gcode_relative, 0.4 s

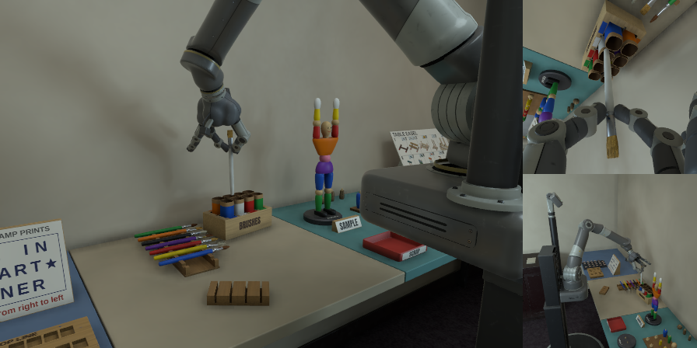R 648 193 273, 45 -41 -79, 75 66 8, 7, tips 0 -16 176, 30 112 168, 0 14 178, -30 111 168. Base. Camera -312 593 403, 87 -45 -20, -46 -89 0

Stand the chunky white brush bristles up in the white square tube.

G91 G1 X23.3 Y-28.9 Z-0.3 A-0.3 B-0.4 C3.2 S0.0
